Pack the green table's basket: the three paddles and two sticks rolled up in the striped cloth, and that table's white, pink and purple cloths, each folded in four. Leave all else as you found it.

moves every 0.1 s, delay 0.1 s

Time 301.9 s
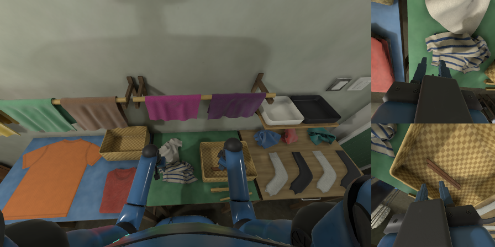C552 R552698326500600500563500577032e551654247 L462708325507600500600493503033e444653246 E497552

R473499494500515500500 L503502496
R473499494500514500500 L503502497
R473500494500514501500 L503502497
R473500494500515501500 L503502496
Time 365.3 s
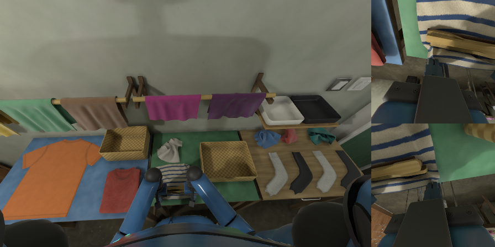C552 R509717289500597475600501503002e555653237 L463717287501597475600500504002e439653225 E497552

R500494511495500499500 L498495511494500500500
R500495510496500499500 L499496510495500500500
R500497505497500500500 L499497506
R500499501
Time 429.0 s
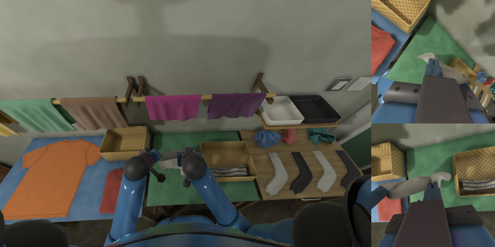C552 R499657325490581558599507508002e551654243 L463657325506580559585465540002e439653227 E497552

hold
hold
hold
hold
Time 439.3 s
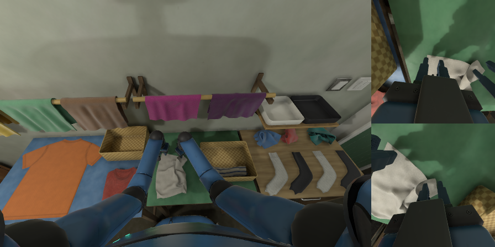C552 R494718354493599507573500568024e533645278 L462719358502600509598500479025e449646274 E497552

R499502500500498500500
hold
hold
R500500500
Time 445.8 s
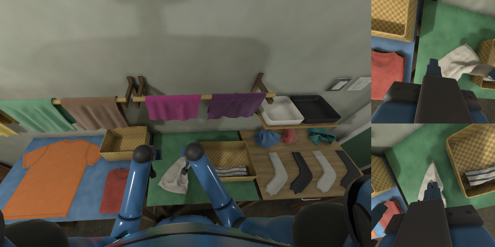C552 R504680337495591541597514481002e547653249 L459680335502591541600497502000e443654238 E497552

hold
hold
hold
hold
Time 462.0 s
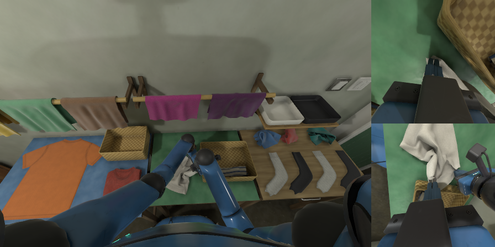C552 R514693321492598517455481587002e552654241 L508724355510599507560500420003e467638284 E497552

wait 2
R500498501501500500500 L495493496501496499500
R499496502502500500500 L491483494503492499500
R498494502502500500500 L488475493504490499495
R498493502502500500500 L485472492503489499500
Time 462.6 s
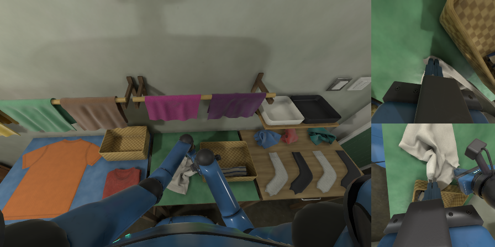C552 R514693321492598519455480587002e552654240 L506720353510599510565501424002e464642278 E497552

R499493502503499500500 L484475491503488498500
R499493503503499500500 L484479492503488498500
R498493503503500500500 L483482492502488499500
R498493503503500500500 L482483492502488499500
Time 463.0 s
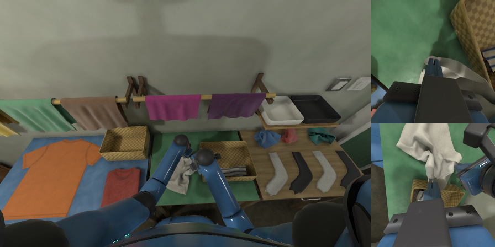C552 R513690323492597522454477586002e552654241 L499709350511598517577503437002e458648268 E497552

R498492502503500500500 L481484492502488498500
R498491502504500500500 L480484492502488498500
R498491502504500500500 L480484491503488498500
R498491502503500501500 L481485491503488498500
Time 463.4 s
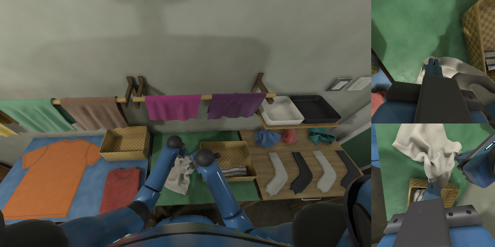C552 R512686324492596527454472585002e552654240 L490702346510597522588502452002e453651260 E497552

R498491503503500501500 L481485491502489498500
R498491503504500500500 L481485492502490498500
R498491503504500500500 L481485491503490498500
R498491503504500500500 L483484491504491498500
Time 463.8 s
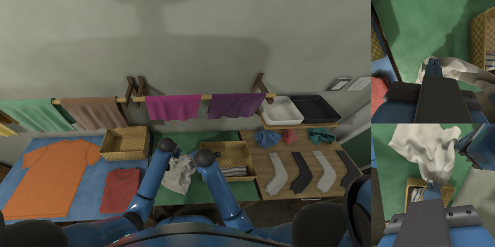C552 R512682325492594532455468583002e552654240 L482695343509596527595500468002e448652253 E497552

R497491504504500500500 L484482490504491498500
R497490504504500500500 L483481489504491498500
R498489504505500500500 L483480488505492498500
R498489505505500501500 L483479488506492498500
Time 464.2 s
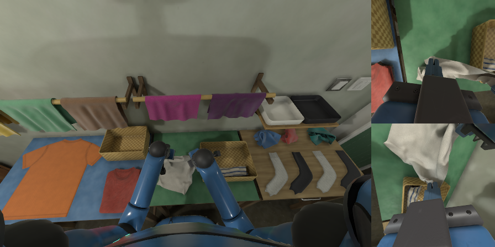C552 R510678327492592538455463581002e552654240 L474687338508593535598499481002e445653245 E497552

R498490505505500501500 L483479487506493498500
R498489505505500500500 L484480487506493498500
R498490505505500500500 L486481489505493498500
R499491505504500500500 L487483490505494499500
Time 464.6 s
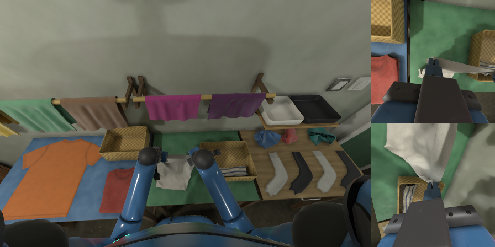C552 R510673329491589545455456578002e552654240 L466677332507590544600496492002e442654235 E497552

R500493504503500500500 L490486491504496499500
R500495503503500500500 L492490494503497499500
L496495497
R500499500 L499498499
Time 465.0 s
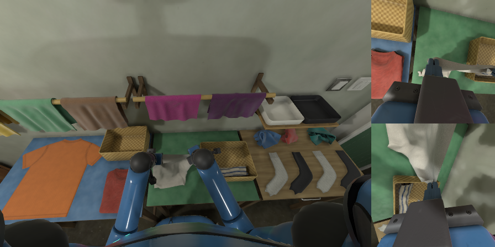C552 R509670331491586549455452575002e552654240 L462671329506586550600494499002e441653229 E497552

hold
L500500500
hold
hold
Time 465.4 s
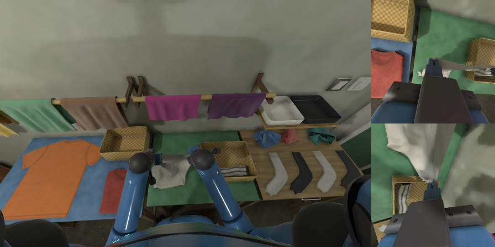C552 R509670331491586550455452575002e553654240 L462671329506586550600494499002e441653229 E497552

hold
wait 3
R500492499502500500500 L499492499502499500500
R500484498504500500500 L499483498504499500500
R501478497506500500500 L500477497506500501500
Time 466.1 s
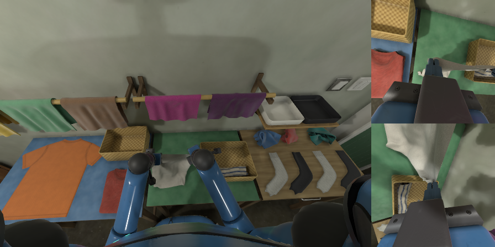C552 R509667330491585551455450574002e553654240 L461668328505585552600494500002e440653228 E497552

R501475496507500500500 L500474497507500501500
R501474496507500500500 L500473497507500500500
R501475497506501500500 L499474498506499500500
R500480498505501500500 L499479498505499500500
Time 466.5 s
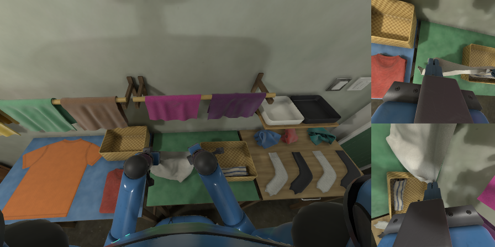C552 R509658329491580559455444569002e553654239 L461658327505580559600494499002e440653227 E497552

R500485499504500500500 L499484499504500500500
R501491499 L499491499
R500497500501500500500
L500500500
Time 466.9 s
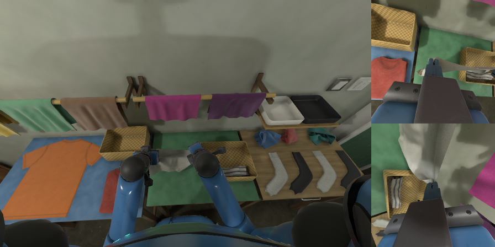C552 R510651328491577563455440566002e553654240 L461651326505577564600494499002e440653227 E497552

hold
hold
hold
hold
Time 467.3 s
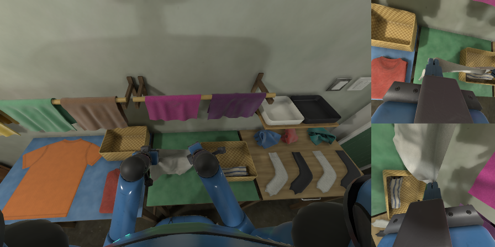C552 R509651328491577564455440566002e553654240 L461651326505577564600494499002e440653227 E497552

hold
hold
hold
hold
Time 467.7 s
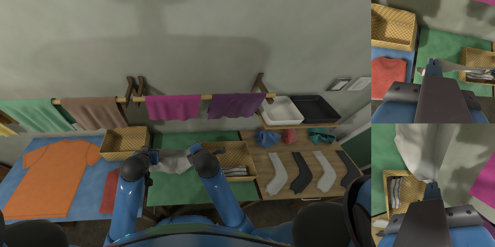C552 R509651328491577564455440566002e553654240 L461651326505577564600494499002e440653227 E497552

hold
hold
hold
hold
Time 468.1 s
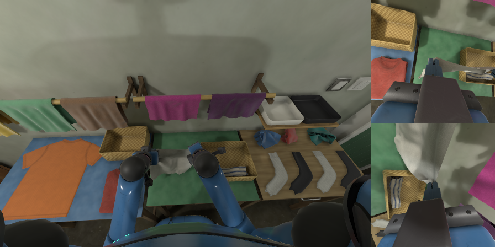C552 R509651328491577564455440566002e553654240 L461651326505577564600494499002e440653227 E497552

hold
hold
hold
hold
